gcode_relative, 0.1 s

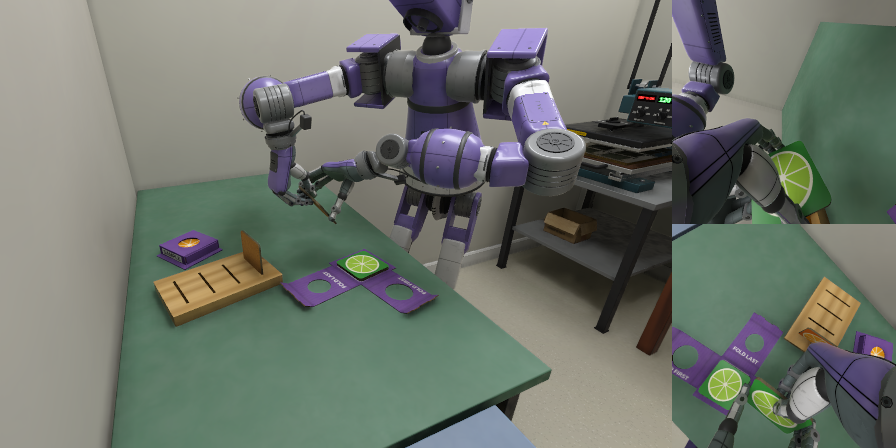R 442 -136 177, -66 26 -70, 66 -24 -71, 1, tips 15 37 125, 21 54 125, 4 52 126, -12 51 121. L 410 -130 149, 53 -35 -77, 33 92 -19, 91, tips 16 8 124, 21 -98 125, 4 -99 126, -13 -99 121. Base. Camera 1069 348 491, -75 -49 -44, -55 84 0

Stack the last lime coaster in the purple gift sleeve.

T1 G91 G1 X0.2 Y1.5 Z-1.3 A0.0 B0.0 C0.0 S2.3
T1 M100 (ring) -0.1 1.2 -0.7
T2 G91 G1 X-0.7 Y1.3 Z-1.1 A0.0 B0.0 C0.0 S76.8
